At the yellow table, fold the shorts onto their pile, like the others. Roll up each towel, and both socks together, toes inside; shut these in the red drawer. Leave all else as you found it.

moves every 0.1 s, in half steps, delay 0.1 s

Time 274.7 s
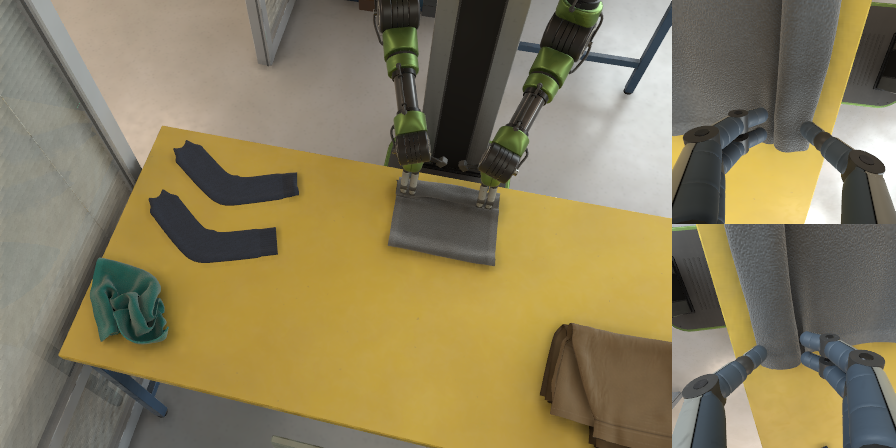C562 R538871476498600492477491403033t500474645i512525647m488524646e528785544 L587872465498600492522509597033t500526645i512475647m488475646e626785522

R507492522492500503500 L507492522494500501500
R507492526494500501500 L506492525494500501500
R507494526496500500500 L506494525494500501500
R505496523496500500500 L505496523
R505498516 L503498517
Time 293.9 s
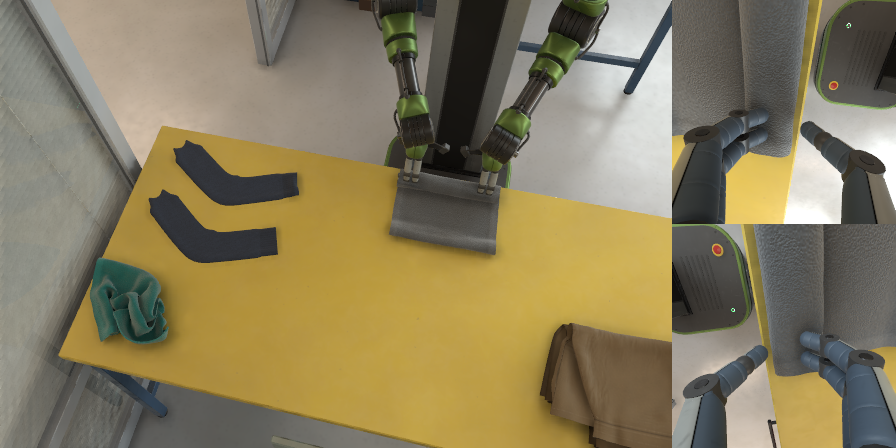C562 R541877488497599486478486404033t500475645i512525647m488525647e527787558 L589877478497599487522513597033t500526645i512476647m488476647e633787533

L501506502
hold
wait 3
R500502500
Li500499500m500499500
hold
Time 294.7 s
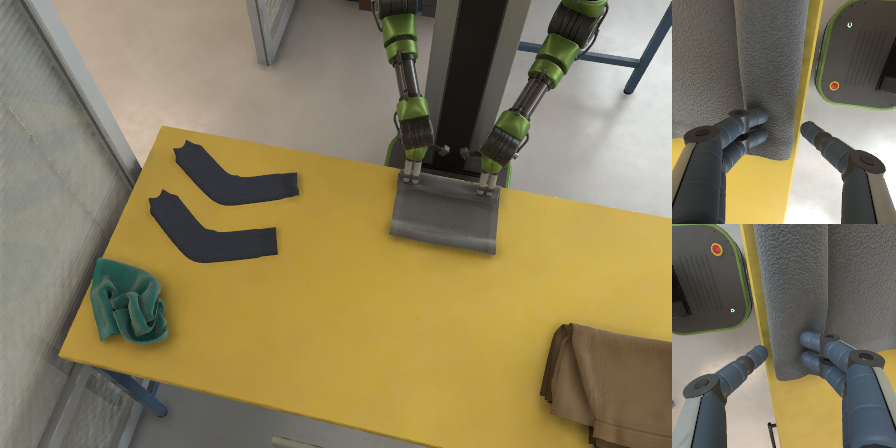C562 R541879488497599486478486404033t500475645i512525647m488524647e527787557 L589879478497599487522514596033t500526645i512476647m488476646e633787533

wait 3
L500500500
hold
hold
R500502504497500502500 L500500504496500500500m500500501
R501502509492500503500 L501502506490500504500
R502504515486500504500 L502504511484500505500
R504504518480500506500i500500501 L503506512478500507500
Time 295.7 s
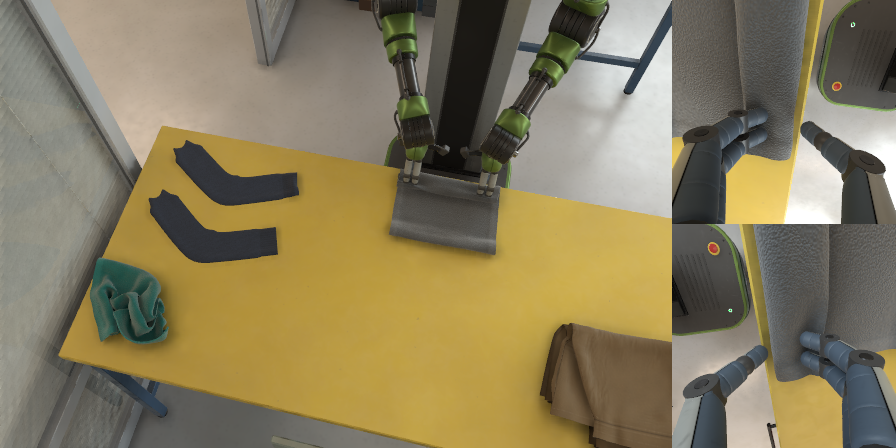C562 R541879488496599484478483404033t500475645i512525646m488525647e527787558 L589879478496599484522517596033t500526645i512475646m488475647e633787534

R506506520474500507500 L503508517474500507500i500500501
R506506520471500506500 L505508516472500508500
R504508518471500506500i500499500 L505508516471500506500
R504508518471500506500 L504508514471500506500i500502500m500501499
R503508517471500506500i500498499 L504510514469500507500
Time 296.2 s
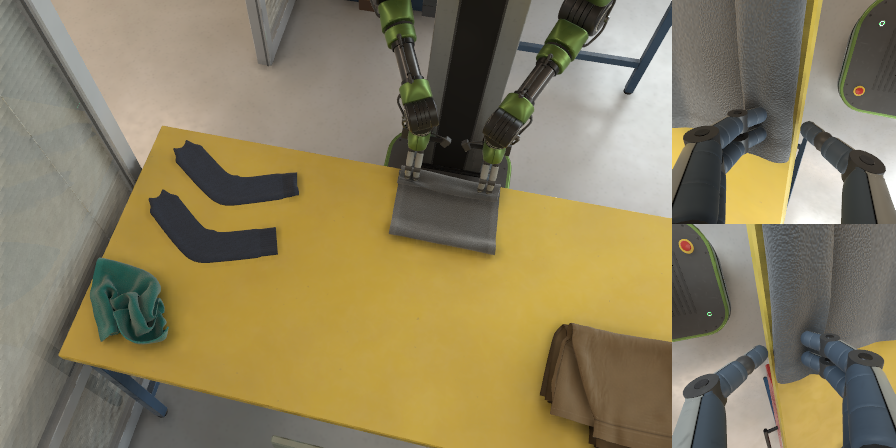C562 R542880491492594466479465409033t500475645i512525647m488525647e524786569 L590880480492593465521536591035t500526645i512474647m488474647e640786543

R503508517469500507500 L504510514470500509500i500502499m500502499
R504508514469500507500 L504510514469500510500i500502499
R504508514468500509500 L504508514468500509500i500502499
R504508514467500507500 L502508515468500509500
R504508514467500507500m500499500 L502508515469500507500
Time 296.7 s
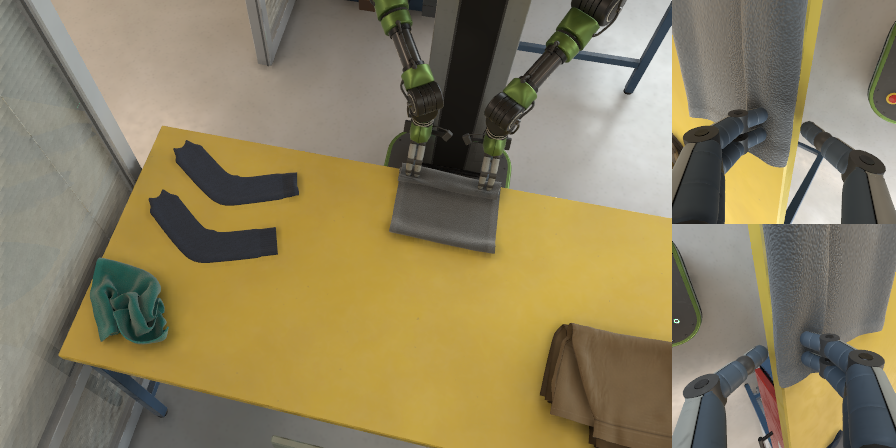C562 R542882494487583446481444419033t500475645i512525647m488525647e519784579 L591882482488582445518557580034t500526645i512475647m488475647e649784549

R503510512469500507500 L504508514469500507500i500502500m500502500
R503510512469500507500 L503510512469500507500m500503500
R502510511469498507500 L505510511468500509500
R503508512468498509500 L503510512468500509500
R502508511468500509500 L503508512468502509500
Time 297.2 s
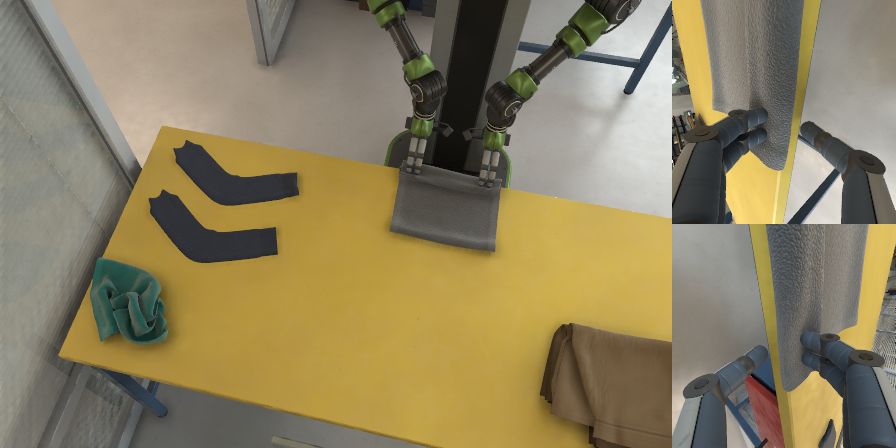C562 R543883496483568428485426434033t500475645i512525647m488525647e512783583 L591883484484567427515574565034t500526645i512475647m488475647e657783549

R502508511469500507500i500498499 L502508511470502509500i500502499
R501508509474500504500m500498499 L503506508476502508500
R503506508480500503500 L501506506483500506500i500502499m500502499
R503502505488500503500i500498500 L500504504488500503500
Rm500498500 L499502503494500501500
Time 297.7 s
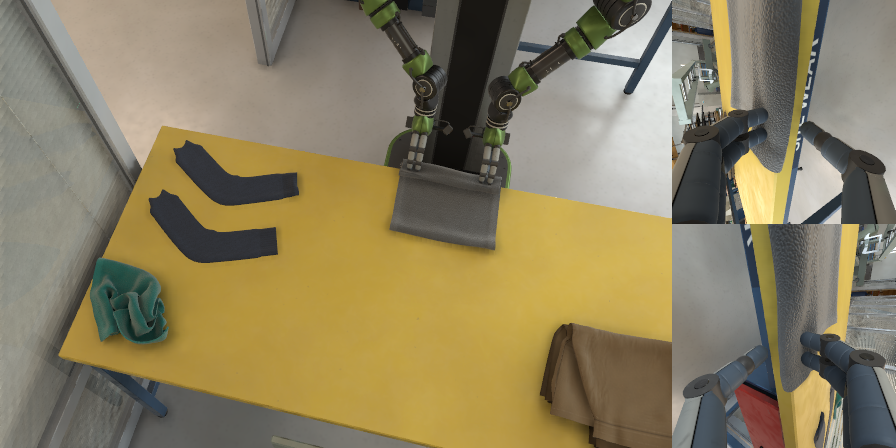C562 R543884497480551416488414450033t500475645i512525646m488525646e506782579 L591884486481551416511586549033t500526645i512476646m488475647e660782544

Li500502500
R500500500i500498500
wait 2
R500498500t500505500i500494500m500495500 L500498500t500495500i500505500m500505500
R499498498i500495500 L500496500
R499496498t500505500i500495500m500495500 L499494498t500495500i500505500
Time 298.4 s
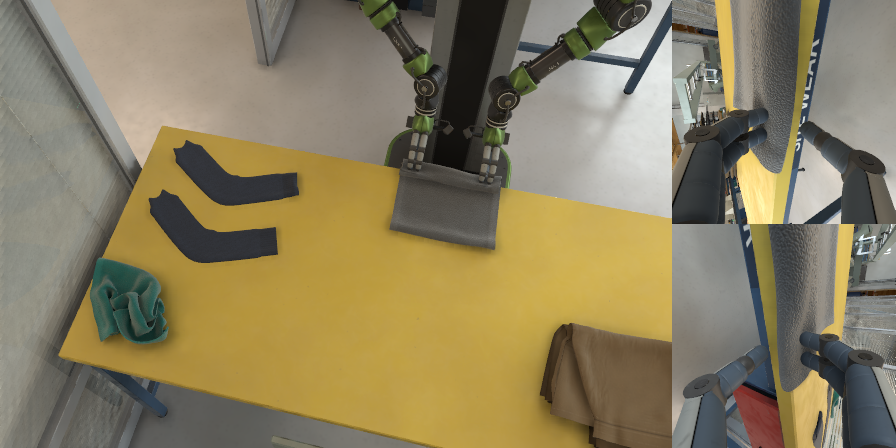C562 R543884497480550416489413451031t500476645i512524647m488524647e506782579 L591884486480550415511587548032t500525645i512476647m488476647e660783544

R499496498t500505500i500494500m500494500 Lt500495500i500506500m500506500
R499494498t500505500i500494500m500494500 L501496497t500495500i500506500
R499494498t500505500i500494499m500494499 L502496499t500495500i500506500m500506500
R499494498t500505500i500493499m500493499 L502494499t500495500i500507499m500506499
R499496498t500505500i500493499m500493499 L500494500t500495500i500507499m500507499
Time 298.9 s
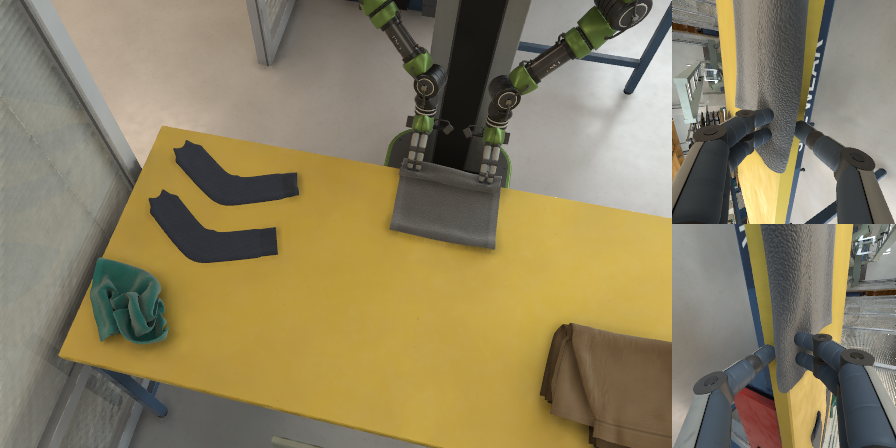C562 R543883497480550416489413451016t500484645i512518647m488518647e506782580 L591883486480550415511587548017t500516645i512482648m488481647e661782544

R499496498500498500500t500505500 L499494498t500495500i500507499m500507499
R499496498t500505500i500494500m500494500 L499494498t500495500i500507499
R499494498t500506499i500493499m500494499 L499494498t500494500i500507499m500507499
R499494498t500506499i500492499m500493499 Lt500494499i500508499m500507499
Rt500502500i500496499m500492499 Lt500499499i500508499m500507499
